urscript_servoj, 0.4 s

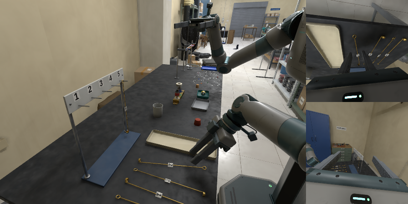R joints 41 30 -8 126 -100 65 -5, 600 -102 501, 47 88 -7, 88 -48 -1, 128. L joints 46 63 -80 134 -159 79 -94, 507 319 62, 55 8 -83, -15 99 0, 40. Torso joints 829. Camera 530 814 528, 24 -86 -44, -97 -26 -1
servoj([0.7213, 0.5242, -0.1405, 2.1968, -1.7461, 1.1289, -0.0810]) # right
rq_move(0) # right
servoj([0.7961, 1.0924, -1.3975, 2.3420, -2.7778, 1.3745, -1.6374]) # left
rq_move(176) # left
set_torso([0.829])

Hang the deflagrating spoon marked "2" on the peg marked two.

servoj([0.7833, 1.0824, -1.4050, 2.3024, -2.7940, 1.3378, -1.6475]) # left
rq_move(197) # left
